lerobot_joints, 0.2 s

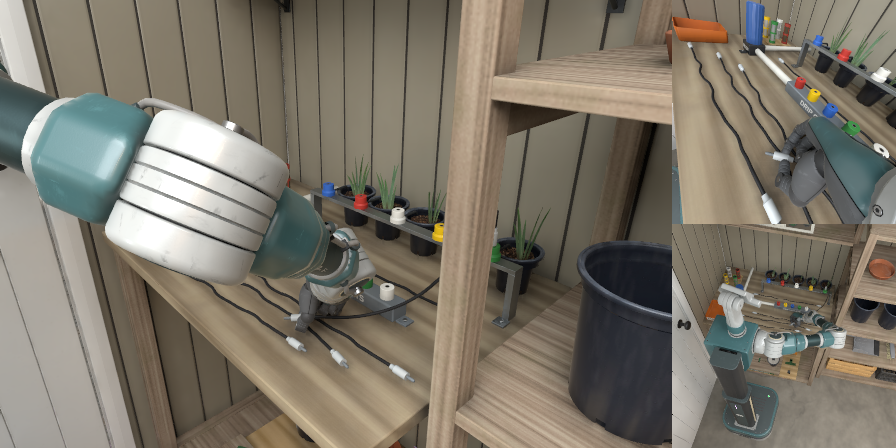R joints 65 59 -102 87 127 -28 -39, 483 -187 0, -24 28 -93, 75 66 0, 0, tips 16 36 105, 19 57 108, 6 44 63, -10 42 56, -22 41 51. Torso joints 749. Base. Camera 113 -748 480, 57 71 -41, 78 -63 -2
{"j1.pos": 64.5, "j2.pos": 59.0, "j3.pos": -102.4, "j4.pos": 87.2, "j5.pos": 126.8, "j6.pos": -28.1, "j7.pos": -39.5, "grip.pos": 0, "thumb_x.pos": 15.9, "thumb_y.pos": 36.3, "thumb_z.pos": 105.3, "index_x.pos": 19.1, "index_y.pos": 56.6, "index_z.pos": 108.2, "middle_x.pos": 6.5, "middle_y.pos": 44.4, "middle_z.pos": 62.9, "ring_x.pos": -10.3, "ring_y.pos": 42.0, "ring_z.pos": 56.4, "little_x.pos": -21.9, "little_y.pos": 41.3, "little_z.pos": 51.1, "t1.pos": 748.8, "forward.pos": 0.0, "left.pos": 0.0, "turn_left.pos": 0.0}

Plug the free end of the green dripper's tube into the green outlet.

{"j1.pos": 65.5, "j2.pos": 59.6, "j3.pos": -102.7, "j4.pos": 88.2, "j5.pos": 126.0, "j6.pos": -28.4, "j7.pos": -38.3, "grip.pos": 0, "thumb_x.pos": 21.9, "thumb_y.pos": 65.3, "thumb_z.pos": 83.3, "index_x.pos": 25.0, "index_y.pos": 28.6, "index_z.pos": 83.2, "middle_x.pos": 6.5, "middle_y.pos": 45.2, "middle_z.pos": 63.2, "ring_x.pos": -10.4, "ring_y.pos": 42.5, "ring_z.pos": 56.6, "little_x.pos": -21.2, "little_y.pos": 40.6, "little_z.pos": 51.6, "t1.pos": 748.8, "forward.pos": 0.0, "left.pos": -0.1, "turn_left.pos": 0.0}
